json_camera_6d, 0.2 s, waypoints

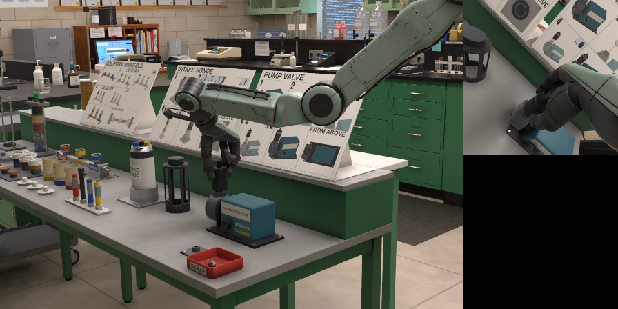R -36 48 1772, 3 98 20, 62 -17 77, 49, tips 19 22 149, 31 90 150, 8 90 150, -13 49 79. Base. Camera 578, -2 -98 -21
{"arm": {"position": [-0.036, 0.048, 1.772], "rotation": [-0.786, -0.104, 0.609, 0.617, -0.173, 0.767], "gripper": 0.049, "thumb": [0.019, 0.022, 0.149], "index": [0.031, 0.090, 0.150], "middle": [0.008, 0.090, 0.150], "ring": [-0.013, 0.049, 0.079]}, "base": [0.000, 0.000, 0.000]}

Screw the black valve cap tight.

{"arm": {"position": [-0.036, 0.049, 1.772], "rotation": [-0.930, -0.052, 0.364, 0.367, -0.205, 0.908], "gripper": 0.048, "thumb": [0.019, 0.022, 0.149], "index": [0.031, 0.090, 0.150], "middle": [0.008, 0.090, 0.149], "ring": [-0.013, 0.049, 0.079]}, "base": [0.000, 0.000, 0.000]}
